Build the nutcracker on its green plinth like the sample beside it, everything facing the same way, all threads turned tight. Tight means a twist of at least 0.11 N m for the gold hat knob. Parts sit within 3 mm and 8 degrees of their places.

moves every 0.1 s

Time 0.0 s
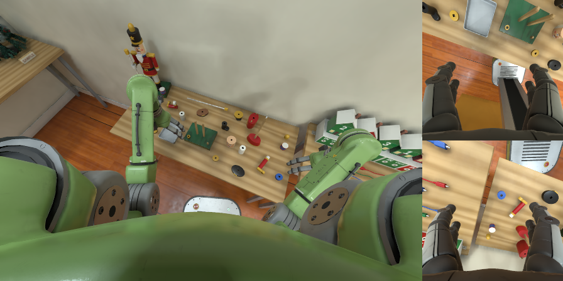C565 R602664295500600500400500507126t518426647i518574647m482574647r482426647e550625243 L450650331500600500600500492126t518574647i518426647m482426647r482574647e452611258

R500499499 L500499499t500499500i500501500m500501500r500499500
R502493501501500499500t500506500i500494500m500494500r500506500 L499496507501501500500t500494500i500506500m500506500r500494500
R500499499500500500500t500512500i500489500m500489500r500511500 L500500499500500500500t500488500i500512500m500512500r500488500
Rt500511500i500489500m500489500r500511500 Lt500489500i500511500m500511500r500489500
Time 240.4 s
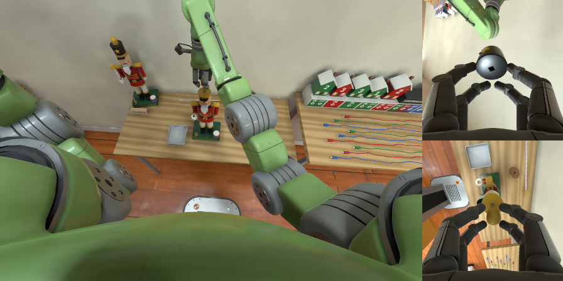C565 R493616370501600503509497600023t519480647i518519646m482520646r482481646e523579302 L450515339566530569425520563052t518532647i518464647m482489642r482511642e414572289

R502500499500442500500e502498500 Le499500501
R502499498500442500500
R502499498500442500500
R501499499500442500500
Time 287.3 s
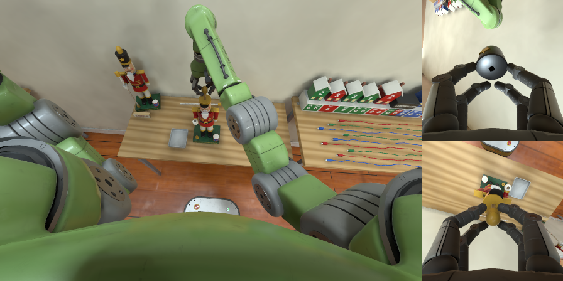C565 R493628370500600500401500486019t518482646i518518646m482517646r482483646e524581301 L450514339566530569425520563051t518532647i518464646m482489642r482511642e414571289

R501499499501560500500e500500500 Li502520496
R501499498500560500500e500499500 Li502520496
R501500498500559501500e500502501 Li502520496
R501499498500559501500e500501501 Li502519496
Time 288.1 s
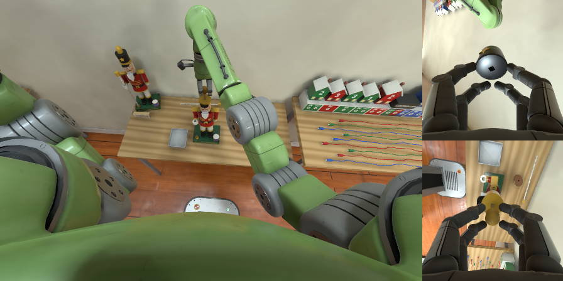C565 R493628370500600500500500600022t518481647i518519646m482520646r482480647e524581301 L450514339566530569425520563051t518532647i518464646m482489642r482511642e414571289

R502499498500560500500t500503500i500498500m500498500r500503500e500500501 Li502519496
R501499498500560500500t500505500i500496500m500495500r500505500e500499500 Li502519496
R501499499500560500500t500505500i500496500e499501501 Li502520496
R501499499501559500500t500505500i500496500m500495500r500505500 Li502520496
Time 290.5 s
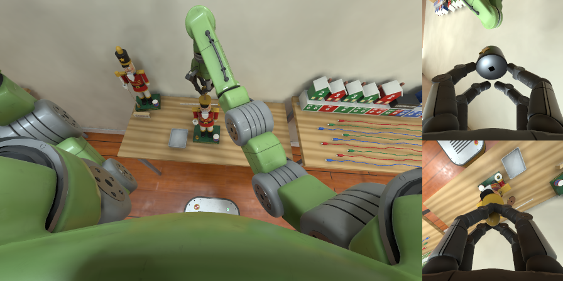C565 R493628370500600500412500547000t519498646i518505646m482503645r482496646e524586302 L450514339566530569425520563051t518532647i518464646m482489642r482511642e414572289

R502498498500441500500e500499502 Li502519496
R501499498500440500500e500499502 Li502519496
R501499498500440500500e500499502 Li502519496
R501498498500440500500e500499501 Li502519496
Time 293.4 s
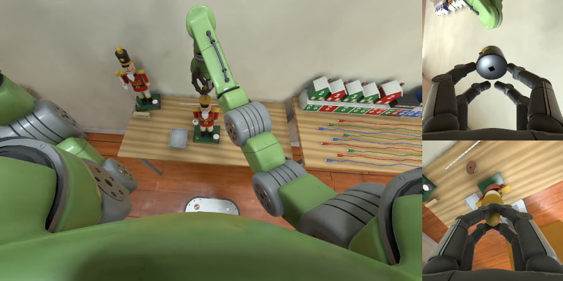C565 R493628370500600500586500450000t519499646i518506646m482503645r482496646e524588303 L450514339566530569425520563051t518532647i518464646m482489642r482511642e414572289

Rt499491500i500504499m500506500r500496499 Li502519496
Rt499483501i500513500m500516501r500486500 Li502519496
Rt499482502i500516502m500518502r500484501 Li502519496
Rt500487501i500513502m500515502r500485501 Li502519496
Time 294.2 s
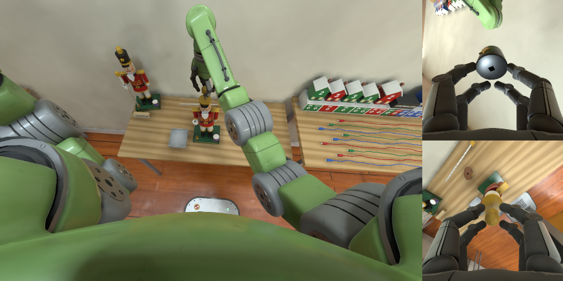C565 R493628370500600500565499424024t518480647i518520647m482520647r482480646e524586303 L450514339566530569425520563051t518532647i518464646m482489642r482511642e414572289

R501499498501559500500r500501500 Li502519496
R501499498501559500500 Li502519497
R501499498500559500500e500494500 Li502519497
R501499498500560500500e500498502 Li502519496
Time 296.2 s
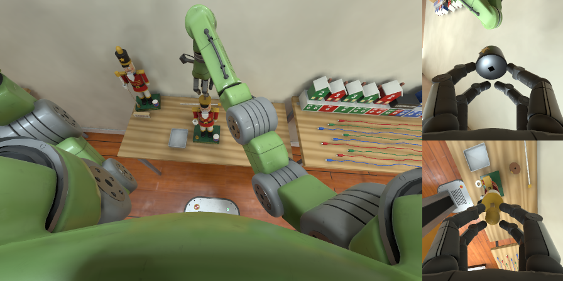C565 R493628370500600500542500591022t518481647i518519647m482519646r482481646e524582302 L450514339566530569425520563052t518531647i518464647m482489642r482511642e414572289

R501499499501560500500t500505500e500499502 Li502520496
R501499498501560500500t500505500i500494500m500495500r500505500e500500501 Li502520496
R501500498500555500500t500505500i500494500m500495500r500505500 Li502520496
R501499498500536500500t500505500i500494500m500495500r500505500 Li502520496
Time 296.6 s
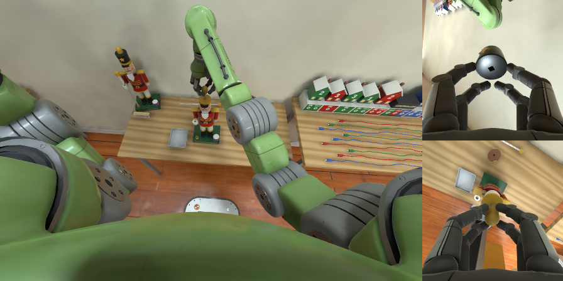C565 R493628370500600500596500529009t518487647i518512647m482514647r482487647e525581301 L450514339566530569425520563052t518531647i518464647m482489642r482511642e414572289

Rt500505500i500494500m500495500r500505500 Li502520496
Rt500505500i500494500m500495500r500505500 Li502520496
Rt500505500m500495500r500505500 Li502520496
Rt500504500m500495500r500505500 Li502520496
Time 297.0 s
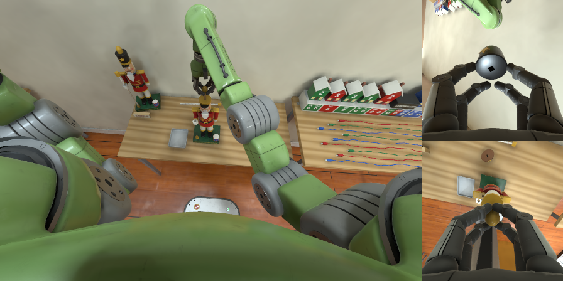C565 R493628370500600500599500517000t518493647i518507648m482508647r482492647e525580301 L450514339566530569425520563052t518531647i518464647m482489642r482511642e414572289

R501499498500496500500t500506497i500491496m500493497r500507497 Li502520496
R501499498500476500500t500511494i500484492m500486493r500514493 Li502520496
R501499499500455501500t500514493i500479489m500481490r500519490 Li502520496
R502499499500443501500t500513494i500481490m500481490r500520490 Li502520496
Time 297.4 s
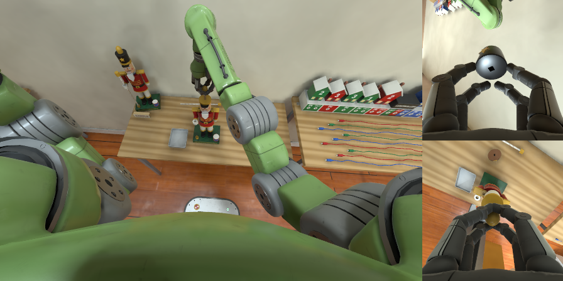C565 R493628370500600500588500548000t519496646i518504646m482503645r482496645e524581301 L450514339566530569425520563052t518531647i518464647m482489642r482511642e414572289

R502499498500441500500t500514493i500479488m500482490r500519489 Li502520496
R501499498500440500500t499516492i500475486m500480489r500522488 Li502520496
R501499498500441500500t499516491m500480488r500522487 Li502520496
R502499498500441500500e499504503 Li502520496
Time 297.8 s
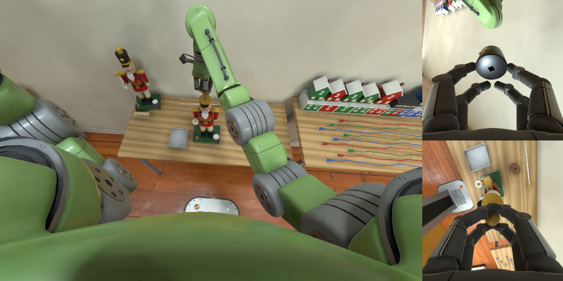C565 R493628370500600500521500598000t519497646i518504647m482502645r482496646e524585302 L450514339566530569425520563052t518531647i518464647m482489642r482511642e414572289

R502499498500440500500e500501502 Li502520496
R501499499500440500500e500499501 Li502520496
R501499499500441500500 Li502520496
R501499498500441500500i500474485e499500502 Li502520496
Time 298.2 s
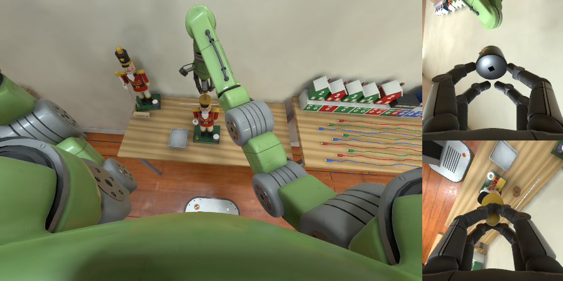C565 R493628370500600500440500580000t519497646i518504647m482502645r482496646e524586302 L450514339566530569425520563052t518531647i518464647m482489642r482511642e414572289

R502499498500440500500 Li502520496
R502499498500440500500 Li502520496
R501499499500440500500 Li502520496
R501499499500441500500 Li502520496
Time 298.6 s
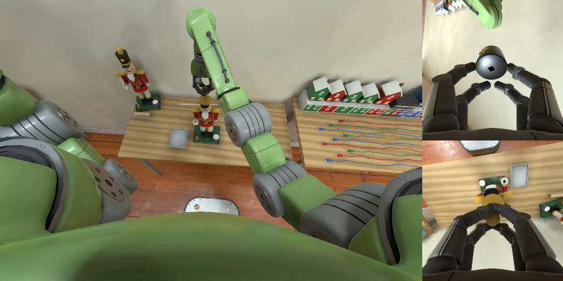C565 R493628370500600500400500507000t519497645i518504647m482502645r482496646e524589303 L450515339566530569425520563052t518531647i518464647m482489642r482511642e414572289

R501499498500440500500 Li502520496
R502499498500441500500i500474484 Li503520496
R502499498500440500500 Li503520496
R501499499500441500500 Li503520496
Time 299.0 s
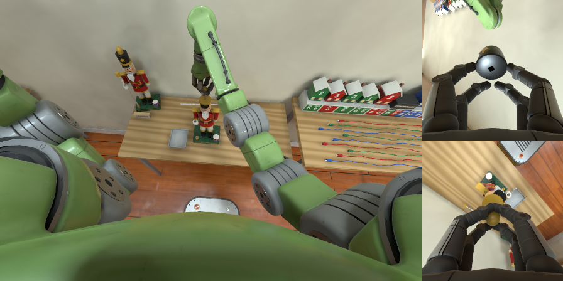C565 R493628370500600500430500429000t519498645i518504647m482502645r482496646e523592304 L450515339566530569425520563052t518531647i518464647m482489642r482511642e414572289

R501499499500441500500 Li503520496
R501499498500440500500 Li503520496
R502498498501445500500 Li503520496
R501499498501465500500 Li503520496
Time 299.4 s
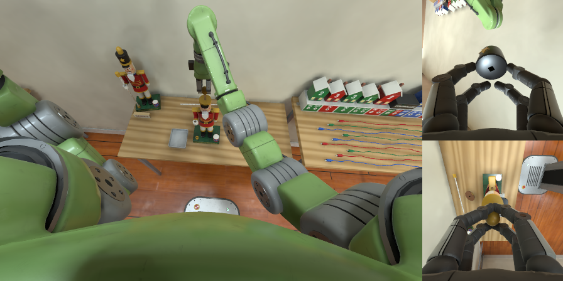C565 R493628370500600500506500400000t519498645i518505647m482502645r482496646e523593305 L450515339566530569425520563052t518531647i518464647m482489642r482511642e414572289

R501499498500486500500 Li503520496
Rt500512494i500477487m500483491r500519490 Li503520496
Rt500510495i500481490m500487493r500516492 Li503520496
R502499499500496501500 Li503520496
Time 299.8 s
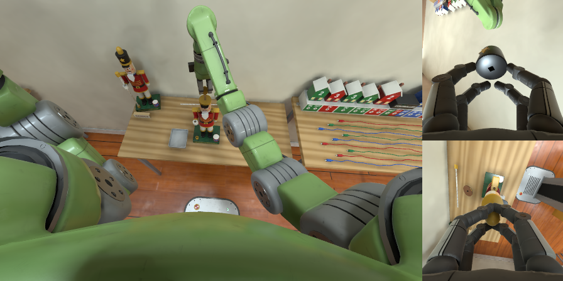C565 R493628370500600500518500402000t519497646i518505647m482502645r482496646e523593305 L450515339566530569425520563052t518531647i518464647m482489642r482511642e414572289

R502499498500476501500 Li503520496
R502499498500455500500 Li503520496
R501499498501443500500t499511494i500479488m500485492r500517490 Li503520496
R501499498501444500500t499513493i500477487m500483491r500520489 Li503520496
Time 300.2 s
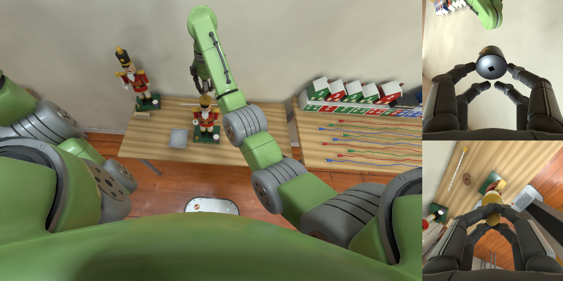C565 R493628370500600500566500425000t519497646i518505647m482502645r482495646e523593305 L450515339566530569425520563052t518531647i518464647m482489642r482511642e414572289

R501499498500464500500t499515492i500474485m500481489r500522487 Li503520496
R501499498500486500500i500474485m500480489r500523487 Li503520496
Rt499513493i500477487m500483491r500520489 Li503520496
Li503520496
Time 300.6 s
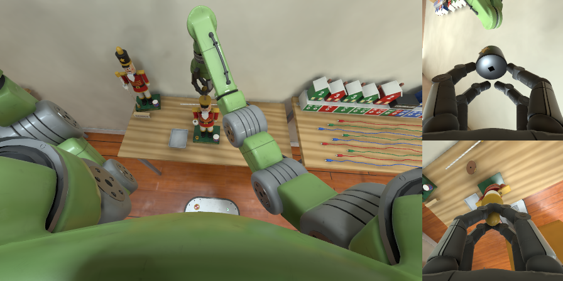C565 R493628370500600500586500450000t519497645i518504647m482502645r482495646e523594304 L450515339566530569425520563052t518531647i518464647m482489642r482511642e414572289

Rm500484491r500519489 Li503520496
R502498499t499506496i500486491m500491495r500511493 Li503520496
Rt499493500i500502497m500506500r500497499 Li503520496
Rt499485501i500514499m500516502r500486501 Li503520496
R501497498t500483502i500517501m500519503r500484502 Li503520496
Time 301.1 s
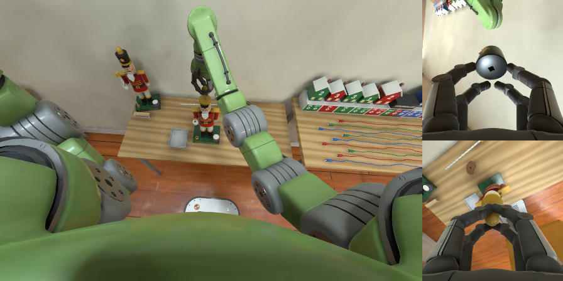C565 R493628370500600500586500449000t519494645i518504645m482504644r482495645e523593304 L450515339566530569425520563052t518531647i518464647m482489642r482511642e414572289

Rt500487501i500516502m500516502r500484502 Li503520496
R501499498500504500500t500496500i500507501m500506500r500494500 Li503520496
R501500498500524500500i500501500m500501500r500499500 Li503520496
R501500498500546500500i500499500 Li503520496
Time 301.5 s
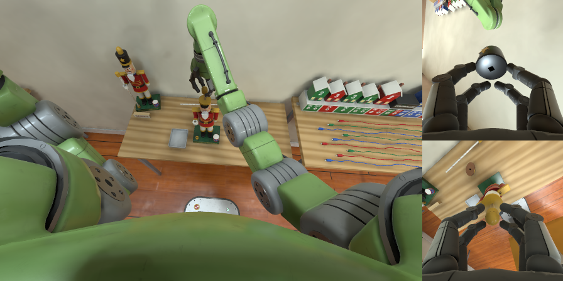C565 R493628370500600500579500438025t518480646i518521647m482521646r482479647e523593304 L450515339566530569425520563052t518531647i518464647m482489642r482511642e414572289

R501501498500557500500t500501500m500499500 Li503520496
R502500499500558500500 Li503520496
R502499498500559500500 Li503520496
R501498498500559500500 Li503520496
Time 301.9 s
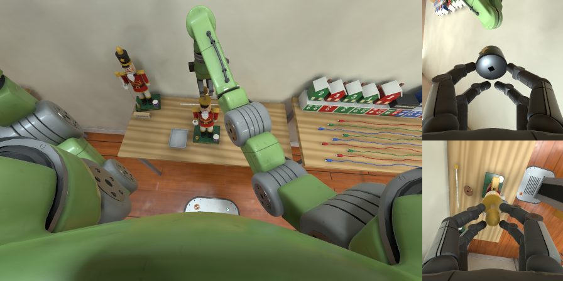C565 R493628370500600500507500400023t518480646i518520647m482520647r482480647e524588303 L450515339566530569425520563052t518531647i518464647m482489642r482511642e414572289

R501499498500559500500 Li503520496
R501499499500559500500 Li503520496
R501499499500560500500 Li503520496
R501499499501559500500e501493499 Li503520496
